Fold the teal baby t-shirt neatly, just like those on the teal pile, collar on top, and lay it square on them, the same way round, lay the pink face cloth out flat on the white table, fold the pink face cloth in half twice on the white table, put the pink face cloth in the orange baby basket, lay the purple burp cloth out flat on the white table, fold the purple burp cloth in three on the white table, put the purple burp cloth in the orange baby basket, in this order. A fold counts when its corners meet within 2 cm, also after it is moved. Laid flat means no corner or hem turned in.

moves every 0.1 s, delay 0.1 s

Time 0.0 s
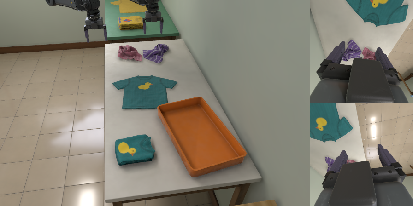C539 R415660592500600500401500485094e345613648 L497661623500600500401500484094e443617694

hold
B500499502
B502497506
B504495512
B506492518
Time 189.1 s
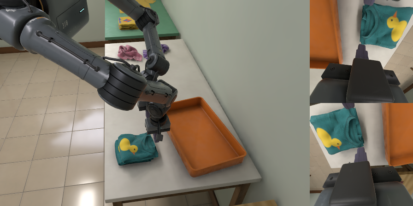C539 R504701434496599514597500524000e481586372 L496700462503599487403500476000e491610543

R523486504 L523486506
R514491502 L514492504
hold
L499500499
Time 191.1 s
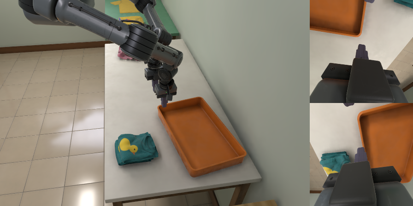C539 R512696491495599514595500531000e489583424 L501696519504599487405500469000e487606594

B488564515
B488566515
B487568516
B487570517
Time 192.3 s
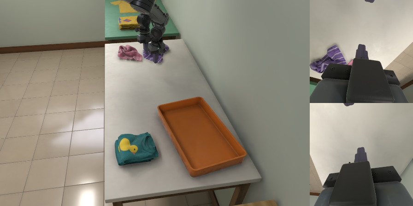C539 R501696599493599513589500545000e487583529 L486696625506599488411500455000e461606697

B488562514
B489559514
B490556513
B490552512
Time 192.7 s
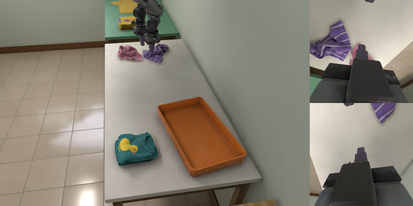C539 R494696630493599512587500549000e484583561 L478696656507599488413500451000e449606728

B491548511
B492544511
B493540510
B494534508
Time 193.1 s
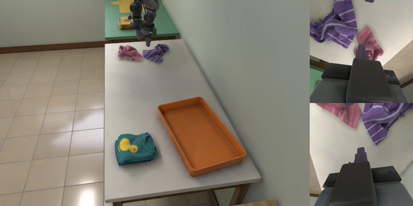C539 R488696655492599512585500552000e480583586 L471696680507599488415500448000e440606751

B495529507
B495525506
B496520504
B498514503
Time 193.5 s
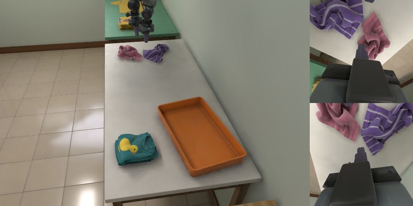C539 R483696670492599512584500554000e477583603 L466696695507599489416500446000e432606768

B499508502
hold
hold
hold
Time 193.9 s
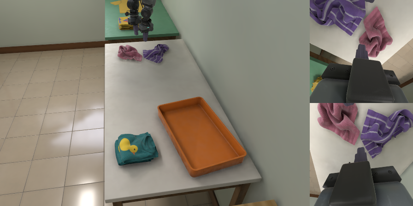C539 R483696672492599512584500554000e476583606 L465696697507599489416500446000e431606770

hold
hold
hold
R500500500500500500536 L500500500500500500536
R499501500500502500500 L499500501
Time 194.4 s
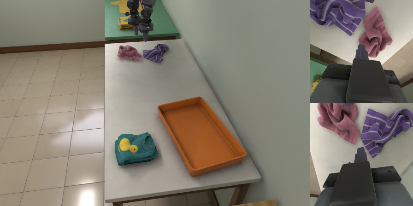C539 R483696672492599512584500554000e476583605 L466696697507599489416500446000e431606770

R499501499499504500500 L498501502
R498501499499505500500 L498502502
R498501500500506500500 L498502502501500501500
R498502499499507500500 L497501503
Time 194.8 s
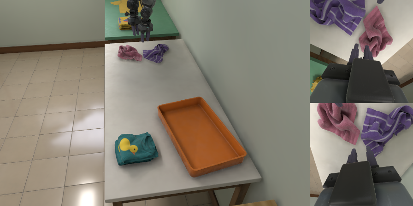C539 R482697672493599512587501549036e476584605 L465696697507599489416500446026e431606770

R498503498499507500500 L497501503
R497503499499508500500 L496503504501500500500
R496503498498510500500 L496503504
R495504498498512500500 L496503505501499501500
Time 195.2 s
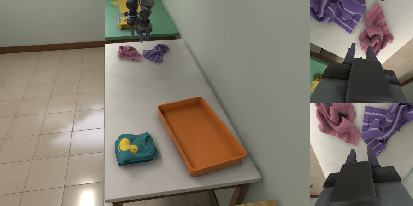C539 R481698671494599511593502538036e475585604 L463697699506599490416500446036e430606771

R495504498499513500500 L495503507502499501500
R495504497498514500500 L494503506502500501500
R495505497498515500500 L494504506502500501500
R494505499498516500500 L494504507502500501500
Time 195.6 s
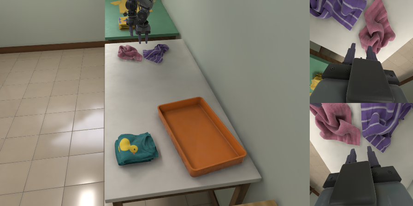C539 R479700670496600509598502518036e474588603 L461698701505600492416500445036e429606771

R493505497497517500500 L493504507501500501500
R494505497498517500500e497506500 L493504507501500502500
R494505498498516500500 L493504507502500502500
R494505497498515500500 L494504506502499501500
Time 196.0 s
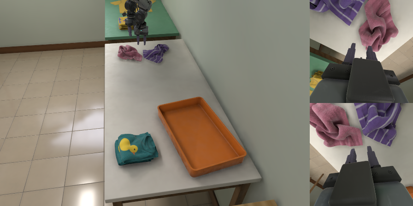C539 R476702669498600507600503492036e472592602 L458700705503600495416500445036e428606773

R494505498498515500500 L493504506
R494504497498515500500 L494504506501500501500
R495504498498514499500 L495503506502500501500
R496504497498512500500 L496503505
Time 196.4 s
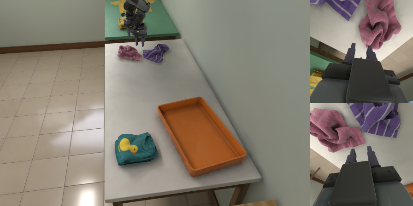C539 R474704668499600504595502469036e470595602 L455702707502600497417500445036e427607773

R496503498498510500500 L496503504501500501500
R497502499499509500500 L496502504501500501500
R497503499499508500500 L497502503
R497503498499507500500 L497502503501500500500
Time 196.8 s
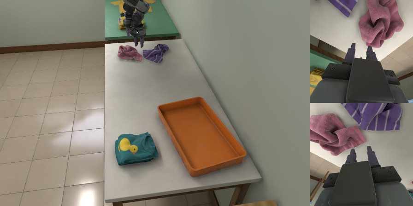C539 R472705667500600502589501455036e469598602 L454703709501600499417500444036e426607774

R497502499499506500500 L497501503
R498501499499505500500 L498501501
R499501500499504500500 L498501502
L499501501501500501500
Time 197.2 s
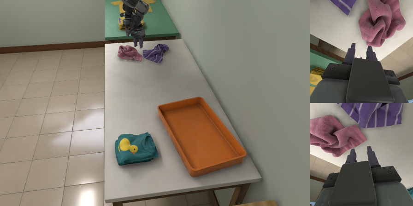C539 R471706666500600500585500447036e468600602 L453704710501600500417500444036e425607774

R499500500500501500500
L501500499500500500500
hold
R500501501
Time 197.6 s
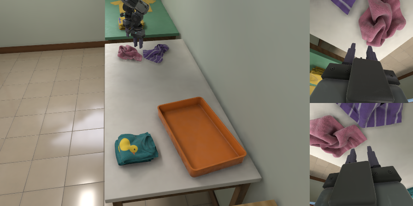C539 R471706666500600500584500445036e468600602 L452704710500600500417500444036e426607774

R501504500500502500500
R501507501500505500500
R501511502500507500500
R501513502500508500500e497506505
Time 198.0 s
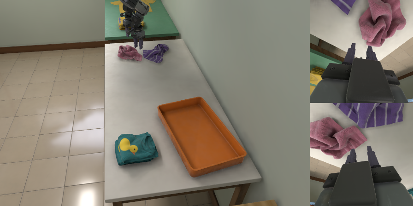C539 R471709667500600500581500441036e467601603 L452704710500600500417500444036e426607774

R501516502500511500500e495508506
R502520502500513500500e492511507
R502523502500515500500e490513508
R501524502500517499500e489514508
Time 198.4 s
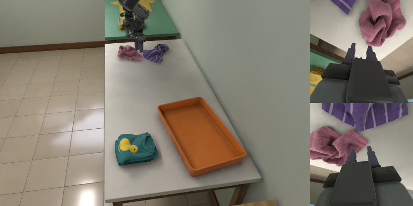C539 R472717668499600500569500428036e464605606 L452704710500600500417500444036e426608774

R501523502500515499500
R500522501500511500500
R500519500501506500500
R500516500501503500500
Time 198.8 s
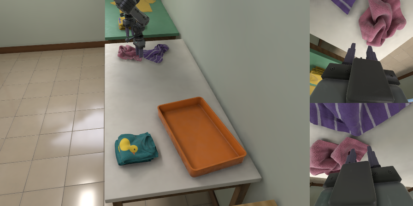C539 R472727668500600500554500416036e459611610 L452704710500600500417500444036e426608774

R500513500500502500500
R501510501500502500500
R500508500
R500506499500501500500
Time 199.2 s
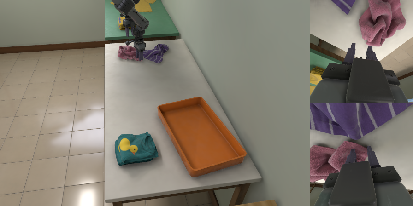C539 R472732668500600500551500414036e457614613 L452704710500600500417500444036e426608774

hold
hold
hold
R500502500500500499497
hold
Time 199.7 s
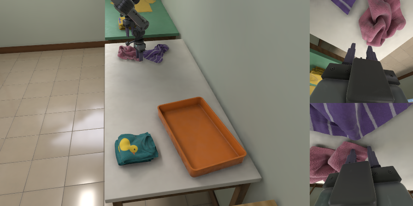C539 R472733668500600500550500413036e456614614 L452704710500600500417500444036e426608774

hold
R500502499500500500496
R500502499500500500508
R500502499499500500497
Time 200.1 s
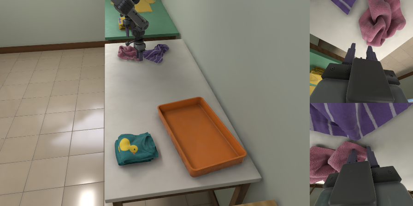C539 R472733668500600500550500413032e456614613 L452704710500600500417500444036e426608774

hold
hold
R500502499500500500508
hold
